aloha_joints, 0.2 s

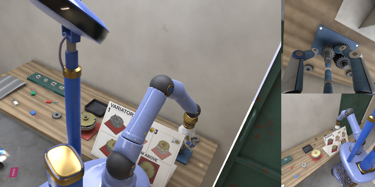R joints -25 40 -19 101 18 42 -114, 532 84 68, 1 -1 -100, -35 94 -1, 35, tips 0 -27 146, 23 12 146, -20 11 146. Torso joints 589. Base. Camera -357 -527 1130, 53 61 -59, 80 -58 12
[-0.434, 0.698, -0.338, 1.755, 0.310, 0.734, -1.985, 0.25, 0.000, -0.027, 0.146, 0.023, 0.012, 0.146, -0.020, 0.011, 0.146, 0.589, 0.000, 0.000, 0.000]

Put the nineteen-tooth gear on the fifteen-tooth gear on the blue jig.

[-0.425, 0.719, -0.326, 1.759, 0.317, 0.706, -1.990, 0.14, 0.001, -0.013, 0.141, 0.010, -0.001, 0.138, -0.012, 0.007, 0.143, 0.589, 0.000, 0.000, 0.000]
